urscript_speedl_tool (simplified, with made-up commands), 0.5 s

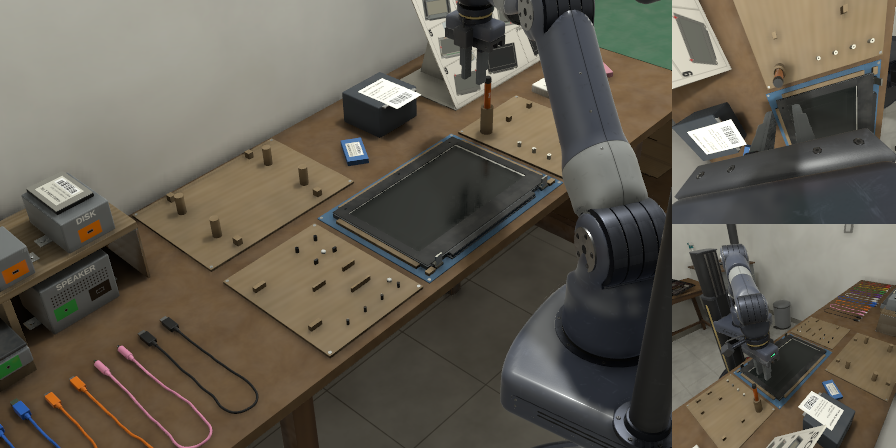R 212 859 1591, 0 100 0, 69 0 -72, 26. Camera 1816, -4 60 80, 100 7 0

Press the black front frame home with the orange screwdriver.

speedl(in_tool([0.082, 0.005, -0.002, 0.00, 0.00, 0.00]), a=5)
rq_move(195)
